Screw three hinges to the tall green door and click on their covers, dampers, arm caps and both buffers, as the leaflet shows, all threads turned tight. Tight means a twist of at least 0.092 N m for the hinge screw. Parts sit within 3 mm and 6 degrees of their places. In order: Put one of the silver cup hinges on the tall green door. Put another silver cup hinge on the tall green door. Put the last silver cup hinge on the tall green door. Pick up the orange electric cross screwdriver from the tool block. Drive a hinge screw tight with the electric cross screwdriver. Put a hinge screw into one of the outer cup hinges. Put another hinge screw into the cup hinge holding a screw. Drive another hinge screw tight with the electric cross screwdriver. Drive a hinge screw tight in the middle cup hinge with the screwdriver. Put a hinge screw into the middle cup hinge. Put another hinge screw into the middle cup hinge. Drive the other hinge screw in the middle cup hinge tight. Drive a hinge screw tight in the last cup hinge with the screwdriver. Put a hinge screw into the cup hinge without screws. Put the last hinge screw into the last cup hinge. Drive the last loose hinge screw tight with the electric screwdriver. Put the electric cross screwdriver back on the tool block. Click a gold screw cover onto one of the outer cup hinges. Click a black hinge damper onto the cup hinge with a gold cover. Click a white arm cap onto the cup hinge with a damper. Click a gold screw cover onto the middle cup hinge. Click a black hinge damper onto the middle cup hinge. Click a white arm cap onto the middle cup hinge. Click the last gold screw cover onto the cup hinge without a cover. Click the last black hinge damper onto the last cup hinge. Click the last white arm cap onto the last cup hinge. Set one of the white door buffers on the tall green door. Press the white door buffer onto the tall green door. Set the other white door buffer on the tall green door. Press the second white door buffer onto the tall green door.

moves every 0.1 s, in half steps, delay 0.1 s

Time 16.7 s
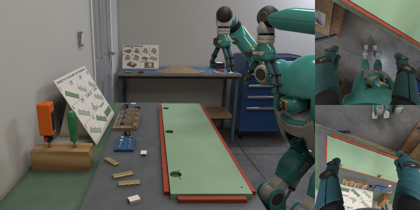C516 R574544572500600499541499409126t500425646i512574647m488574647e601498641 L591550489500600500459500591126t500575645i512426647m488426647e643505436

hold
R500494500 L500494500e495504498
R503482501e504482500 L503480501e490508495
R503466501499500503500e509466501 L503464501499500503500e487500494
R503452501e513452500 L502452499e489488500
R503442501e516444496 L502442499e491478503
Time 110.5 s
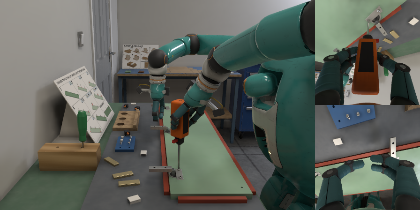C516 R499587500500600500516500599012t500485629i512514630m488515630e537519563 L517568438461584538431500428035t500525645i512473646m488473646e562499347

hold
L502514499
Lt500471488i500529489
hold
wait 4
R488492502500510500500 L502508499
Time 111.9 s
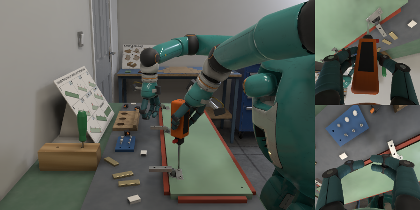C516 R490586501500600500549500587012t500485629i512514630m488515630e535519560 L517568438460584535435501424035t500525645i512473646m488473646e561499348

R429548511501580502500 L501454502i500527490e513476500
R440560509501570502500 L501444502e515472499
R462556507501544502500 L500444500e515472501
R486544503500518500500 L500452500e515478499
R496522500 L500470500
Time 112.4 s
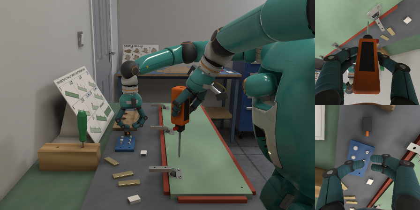C516 R473599504501600500593500538012t500485629i512514630m488515630e532527549 L517557438459584534437501423035t500526645i512473646m488474646e564492348

hold
R503506501
hold
hold
hold
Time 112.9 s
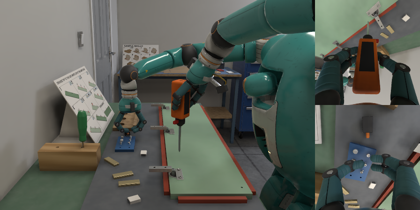C516 R472602504500600500593500536012t500485629i512514630m488515630e532529548 L517553438459584535437501423035t500526645i512473646m488474646e565491348

R502512499501500502500
R504524499
R504526499
R502518499500502500500
R502514499
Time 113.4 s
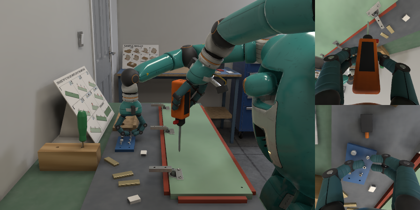C516 R473606504499600500593501536012t500485629i512514630m488515630e532531548 L517553438459584535437501423035t500526645i512473646m488474646e565491348

R500512500
hold
hold
hold
Rt500505500i500495500m500495500
hold
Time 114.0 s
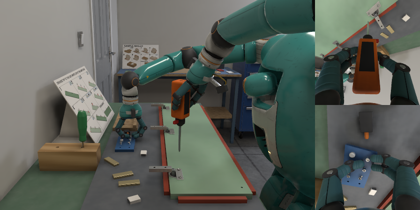C516 R473608504499600500594500535012t500485629i512514630m488515630e532532547 L517553438459584535437501423035t500526645i512473646m488474646e565491348

Ri500495500m500495500
Rt500504500i500495500m500495500
Rt500501500i500495500m500495500
Rt500498500i500501500m500495500
Rt500500499i500499499m500500499
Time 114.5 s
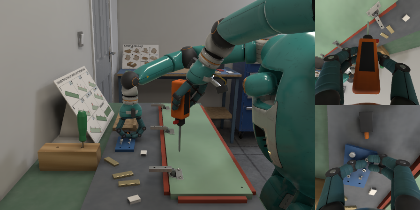C516 R473608504499600500594501535001t500490630i512508631m488508631e532532547 L517553438459584535437501423035t500526645i512473646m488474646e565491348

Rt500503497i500498498m500500498
Ri500497498
Rt500504498i500497498m500499499
Ri500497499
hold
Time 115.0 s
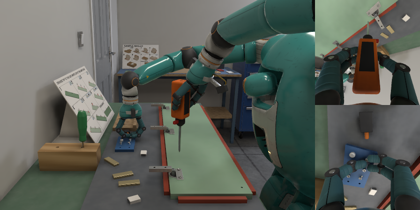C516 R473608504499600500594501535000t500490629i512508630m488506629e532532547 L517553438459584535437501423035t500526645i512473646m488474646e565491348

hold
R500496500
R500490500
R500486500
R503486501
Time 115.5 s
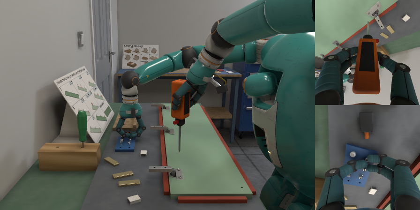C516 R473607504499600500594501535000t500490629i512508630m488505629e532531547 L517553438459584535437501423035t500526645i512473646m488474646e565491348

R503480501
R503470501500496500500
R519454510500478500500t500502499
R540444522500456500500t500501500m500501501
R559452534499432498500
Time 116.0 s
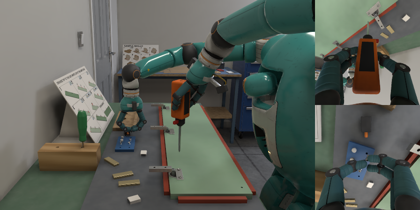C516 R475599505499600500591501542000t500490629i512508631m488505629e533527551 L517553438459584535437501423035t500526645i512473646m488474646e565491348

R575466541499416498500t500502499m500500501
R580478545499410498500
R580486545501410497500m500499500
R580492543501410497500t500503498i500496498
R580498543499410498500m500499499e546480562
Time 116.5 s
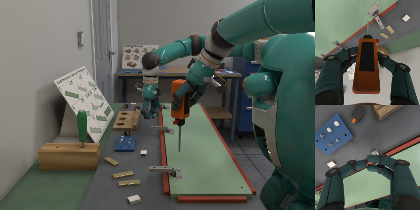C516 R494590516499600500537500593000t500490629i512508631m488506630e543520572 L517553438459584535436501423035t500526645i512473646m488474646e565491348

R580506543499408498500t500504498e549482559
R577512542499412498500e549488552
R564528536499426498500
R550546526501442497500
R526546514499468498500
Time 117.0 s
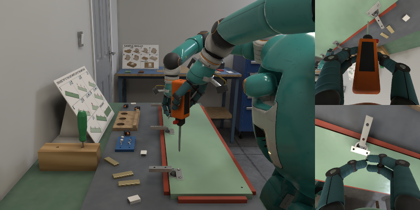C516 R515593527500600500458500591000t500491629i512508631m488505629e556516587 L517553438459584535437501423035t500526645i512473646m488474646e565491348

R508540505t500503498
R500524500t500502499i500496498m500500501
Rt500501499m500501501
hold
hold
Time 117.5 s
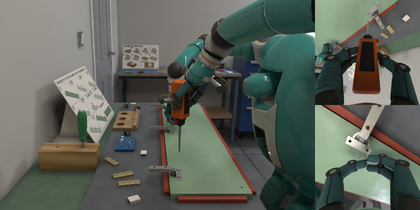C516 R518601528500600500445501584000t500491629i512508631m488505630e557520588 L517553438459584535437501423035t500526645i512473646m488474646e565491348

R496500500502500489500i500497499
R490502497502498476500
R490502495500498472500
R490502495500500472500
R490502495502502471500
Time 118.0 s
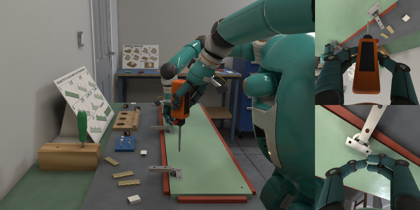C516 R517602528515599500445508583000t500490629i512507631m488506630e553522584 L517553438459584535437501423035t500526645i512473646m488474646e565491348

R492502495503502473500
R494502496501500485500
R497504499
R500504500
R500504500
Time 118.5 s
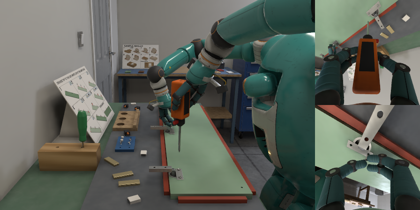C516 R516602527532595500448517584000t500490629i512507631m488506630e547525578 L517553438459584535437501423035t500526645i512473646m488474646e565491348

R500506500
R500506500
R502506499
R500506500
R500504500
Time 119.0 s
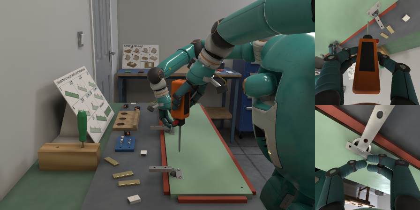C516 R516604527532595501448517584000t500490629i512507631m488506630e547526578 L517553438459584535437501423035t500526645i512473646m488474646e565491348

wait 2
Rt500501499i500499499
Rt500501500i500499500
Rt500498500i500502500m500502500
Rt500497500i500503500m500503500
Rt500495500i500505500m500505500
Rt500494500i500507500m500508500
Rt500496500m500507501
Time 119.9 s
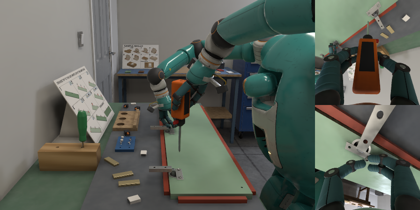C516 R516604527532595501448517584005t500487630i512510631m488508630e547526578 L517553438459584535437501423035t500526645i512473646m488474646e565491348

hold
hold
hold
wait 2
R500480500t500502500i500499500m500499500
R497458499
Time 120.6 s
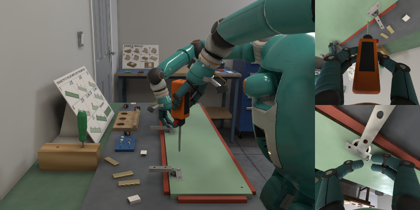C516 R516604527532595501448517584015t500483630i512515631m488515631e547526578 L517553438459584535437501423035t500526645i512473646m488474646e565491348

R486438490501504502500t500501500
R471434479500510506500e491464488
R445450461500518513500
R423474447502526516500
R414494440502528518500
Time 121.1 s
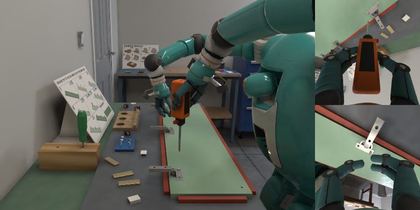C516 R509590522527596499454514588012t500485629i512514631m488514630e545519575 L517553438459584535437501423035t500526645i512473646m488474646e565491348

R411502439504528522500
R413510438504528522500
R415520437504530522500
R424534443505528519500
R433546452506522517500
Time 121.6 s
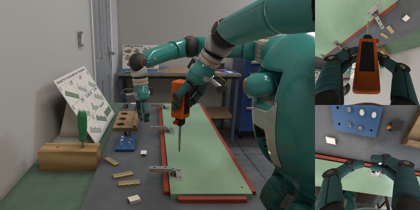C516 R484591505508600497478505597013t500485629i512514631m488514630e534522557 L517553438459584534437501423035t500526645i512473646m488474646e565491348

R457548471504514511500
R483542487502506506500
R495526498
hold
hold
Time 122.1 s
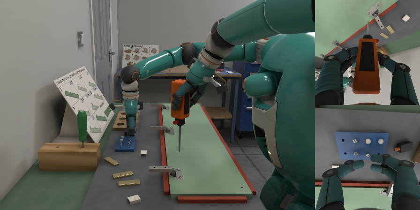C516 R474602498501600500489500599013t500485629i512514631m488514630e531528545 L517553438459584535437501423035t500526645i512473646m488474646e565491348

hold
R503512501
R503524503
R503524501
R500516500
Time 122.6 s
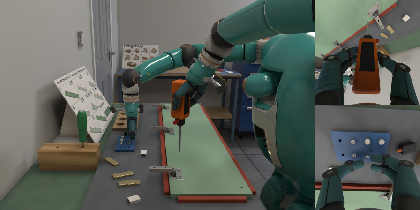C516 R475605499500600500489500599013t500485629i512514631m488514630e531529545 L517553438459584535437501423035t500526645i512473646m488474646e565491348

R500512500
R502510499
R500506500
R500502500
hold
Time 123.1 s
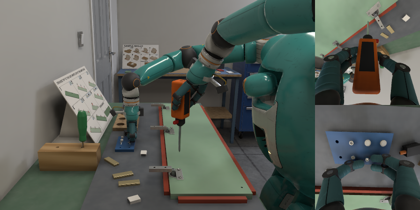C516 R475608499500600500489500599013t500485629i512514631m488514630e531531544 L517553438459584535437501423035t500526645i512473646m488474646e565491348

hold
Rt500504500i500495500m500496500
Rt500505500m500495500
Ri500495500m500495500
Rt500504500i500494500m500495500
Rt500504500i500494500m500495500
Rt500499500i500499499m500498500
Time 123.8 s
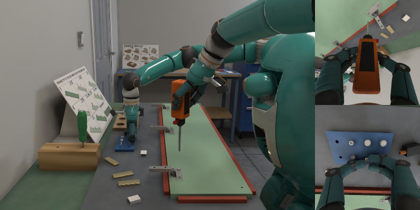C516 R475608499500600500489500599002t500490630i512509631m488508631e531531544 L517553438459584535437501423035t500526645i512473646m488474646e565491348

Rt500500498i500499498m500500499
R500502500500502500500t500502497i500497497m500499498
Ri500497498
Rt500504498
Rt500503499m500499500
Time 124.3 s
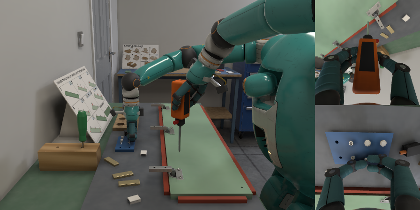C516 R475608499500600500490500599000t500490628i512508630m488506629e531531544 L517553438459584535437501423035t500526645i512473646m488474646e565491348

hold
hold
Rt500501500i500499500
Rt500500499i500499500
Rt500498500i500502500m500502500
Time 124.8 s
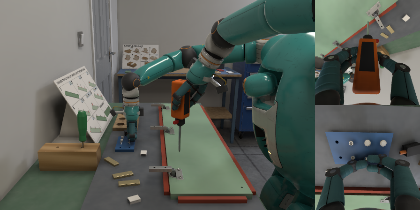C516 R475608499500600500490500599000t500491629i512508630m488505629e531531544 L517553438459584535437501423035t500526645i512473646m488474646e565491348

Rt500497500i500503500m500504500
Rt500496500i500504500m500505500
Rt500496500i500504500m500505500
Ri500504500m500505501
Rm500504501
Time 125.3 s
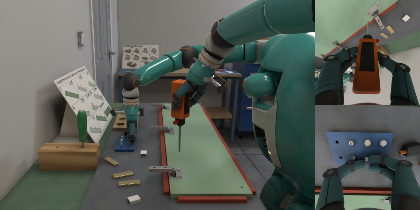C516 R475608499500600500490500599008t500486629i512512630m488510629e531531544 L517553438459584535437501423035t500526645i512473646m488474646e565491348

Rm500503501
Rt500499501
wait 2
R500486500
R500472500
R500460500
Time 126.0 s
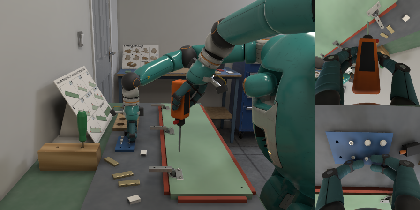C516 R475607499500600500490500599012t500484630i512514630m488514630e531531545 L517553438459584535437501423035t500526645i512473646m488474646e565491348

R500460500
R498482501
R500510500500498500500
R500516500
hold
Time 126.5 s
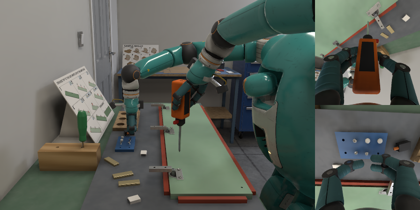C516 R475601499500600500489500599012t500484630i512514630m488514630e531527546 L517553438459584535437501423035t500526645i512473646m488474646e565491348

R500500500
hold
R500502500
R499512498
R499522496
R499524496
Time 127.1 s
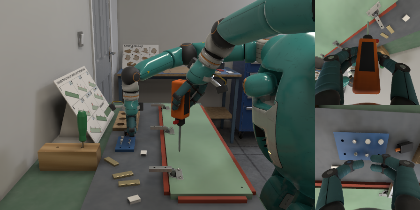C516 R474603498500600500489500599012t500484630i512514630m488514630e531528545 L517553438459584535437501423035t500526645i512473646m488474646e565491348

R499518498
R500514500
R500510500
hold
hold
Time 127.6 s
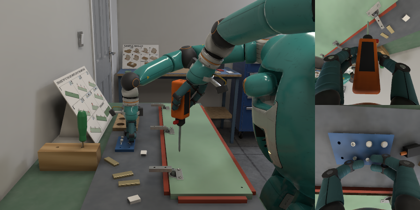C516 R474608498500600500489500599012t500484630i512514630m488514630e531531543 L517553438459584535437501423035t500526645i512473646m488474646e565491348

hold
Rt500504500i500497500m500497501
Rt500506500i500495500m500496501
Rm500495500
Rt500504500i500495500m500495500
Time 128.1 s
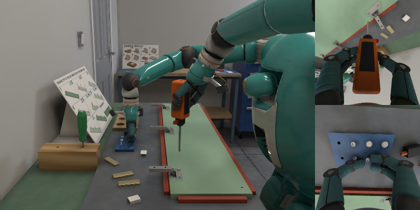C516 R474608498500600500489500599008t500487629i512512630m488512631e531531543 L517553438459584535437501423035t500526645i512473646m488474646e565491348

Rt500504500i500495500m500495500
Rt500498500i500499500m500495500
Rt500500499i500499499m500500499
Rt500501498m500500499
Rt500501499m500502499
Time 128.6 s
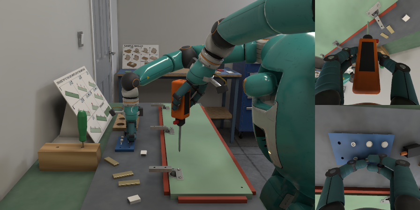C516 R474608498500600500489500599000t500489630i512508631m488506631e531531543 L517553438459584535437501423035t500526645i512473646m488474646e565491348

Rt500502500i500498500m500499500
Rt500502500
Rm500499500
Rt500502499i500498499
hold
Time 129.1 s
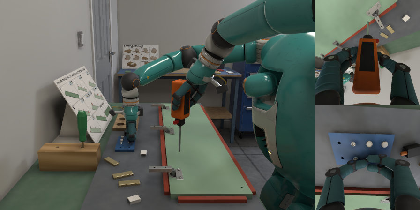C516 R474608498500600500489500599000t500490630i512508631m488506630e531531543 L517553438459584535437501423035t500526645i512473646m488474646e565491348

R500496500 Lt500470488i500528489
R500492500
R500488500
R501486502
R501480502
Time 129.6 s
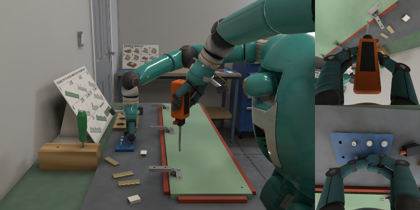C516 R474606498500600500489500599000t500490630i512508631m488506630e531530544 L517553438459584535437501423035t500526645i512474646m488474645e565491348

R502472499500504500500
R517458505500516500500t500501500i500499500m500499500
R538446511500532500500t500502500
R563450520500554500500t500502499i500498499m500499499e519456563
R584464527499572498500t500502499m500498499
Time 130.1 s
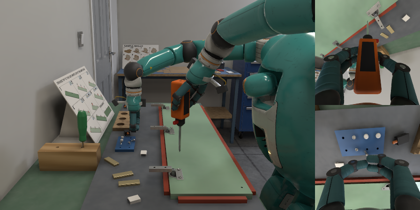C516 R478597499499600500502500600000t500493629i512506630m488505630e532524550 L517553438459584535437501423035t500527645i512474646m488474645e565491348

R594478529499580498500t500502499i500498499
R598490530499584498500
R598498530499586498500
R596506529499584498500t500500501i500500501m500500501
R581524523499570498500
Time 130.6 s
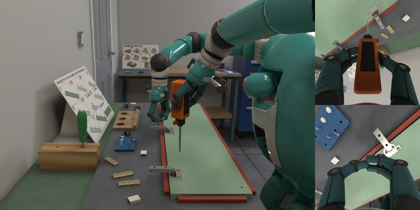C516 R503591506499600500569501572000t500494628i512505629m488504629e541517570 L517553438459584535437501423035t500527645i512474646m488474645e565491348

R559542517501552497500
R533546509501528497500t500502499i500498499m500498499
R510540503499510498500t500503498i500497499m500497499e498514501
R500524500
R500508500t500501500i500499500m500499500
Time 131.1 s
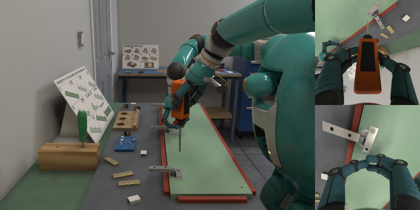C516 R517600510500600500592500539000t500494629i512504630m488504630e545520576 L517553438459584535437501423035t500527645i512474646m488474645e565491348

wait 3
Rm500499499
hold
hold
Rt500501499
hold
hold
R500480500 L489498483
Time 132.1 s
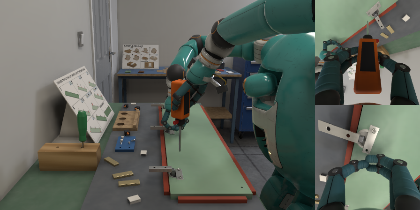C516 R517601510500600500592500539000t500494629i512504630m488504630e545520576 L517553438459584535437501423035t500527645i512474646m488474645e565491348

R495458498500504500500t500498500i500503500m500503500 L476498464500502500500
R467454486500522500500t500493500i500508500m500508500 L471498457500504500500
R435462475500542500500t500491501i500510500m500510500 L475500462500504500500t500469487i500526490m500525491
R413476466502558499500 L485500478
R403490461502566499500
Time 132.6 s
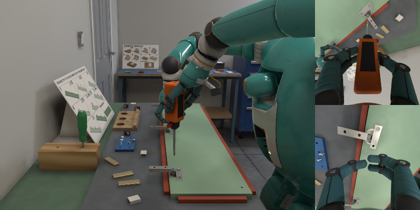C516 R510593507500600499597500524004t500489629i512510630m488510630e543517573 L512553430460585535435501424035t500527645i512474646m488474645e569493344

R400502460500568500500t500498500 L500498500
R398506459501570502500
R398510459501570502500
R400514460501566504500
R413520466501558504500
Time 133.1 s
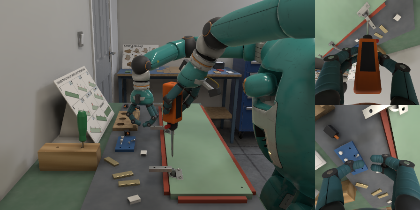C516 R482593497501600500592499460012t500485630i512514630m488514630e532522551 L511553429460585535435501424035t500527645i512474646m488474645e570493343

R426524472501550502500
R443530478501540502500
R465534487501524504500
R483532495501510504500
R493518498501504502500
